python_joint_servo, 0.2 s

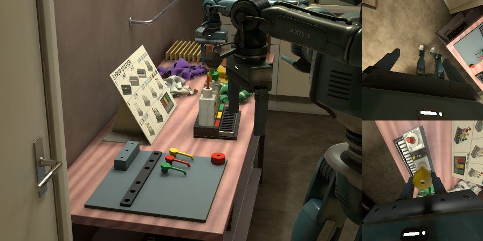R joints 84 117 -89 73 -86 87 -100, 133 -737 249, 0 0 -100, 83 -55 0, 42. L joints 126 44 -103 98 117 -98 54, 436 202 438, 0 0 -100, 0 -100 0, 110. Torso joints 464. Base. Camera 909 1178 884, -30 -87 -39, -95 33 0
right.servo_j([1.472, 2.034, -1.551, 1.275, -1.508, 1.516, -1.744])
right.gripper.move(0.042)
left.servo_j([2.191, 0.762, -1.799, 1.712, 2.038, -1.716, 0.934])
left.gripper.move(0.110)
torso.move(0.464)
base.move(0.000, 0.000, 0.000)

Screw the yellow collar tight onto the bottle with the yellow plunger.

right.servo_j([1.473, 2.033, -1.564, 1.274, -1.505, 1.504, -1.744])
right.gripper.move(0.032)
